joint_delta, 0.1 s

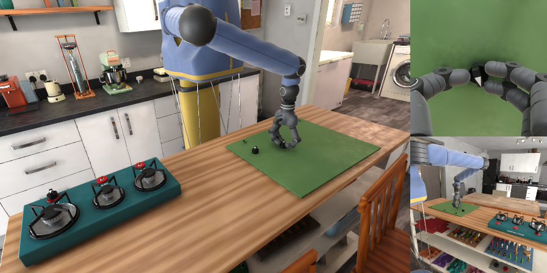R joints 90 23 -115 104 -66 -6 -10, 688 -50 27, 0 0 -100, -100 0 0, 19, tips 0 -24 159, 15 18 161, -15 18 161. Torso joints 833. Base. Camera 1282 -838 584, -76 46 -47, 55 83 -7

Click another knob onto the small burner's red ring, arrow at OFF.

R517510510519486511512485t500504498i500496498m500495498 B500500500
